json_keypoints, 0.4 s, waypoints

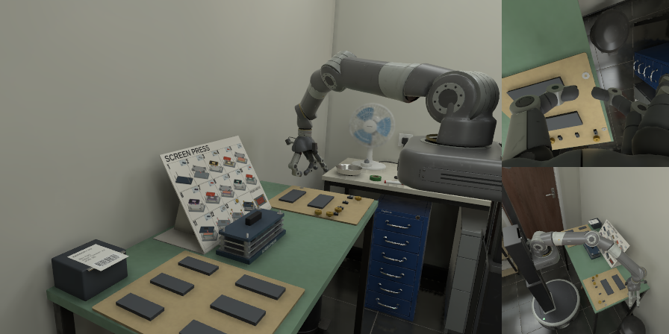R 604 -480 66, -1 1 -100, -35 -94 -1, 20, tips 0 -23 157, 30 124 157, 0 20 160, -30 125 157. Base. Camera 89 968 481, 46 -85 -24, -88 -48 2
{"arm": {"points": [605.1, -481.2, 186.2, 610.9, -461.0, 66.4, 596.8, -498.6, 66.1], "thumb": [0.0, -23.1, 157.4], "index": [30.3, 124.3, 157.1], "middle": [0.0, 20.4, 160.1], "ring": [-30.3, 124.9, 156.7]}, "base": [0.0, 0.0, 0.000]}

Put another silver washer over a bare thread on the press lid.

{"arm": {"points": [605.4, -483.0, 127.9, 612.8, -463.8, 8.0, 598.6, -501.4, 7.8], "index": [30.3, 123.5, 157.6], "middle": [0.0, 19.9, 160.0], "ring": [-30.3, 124.3, 156.9]}}
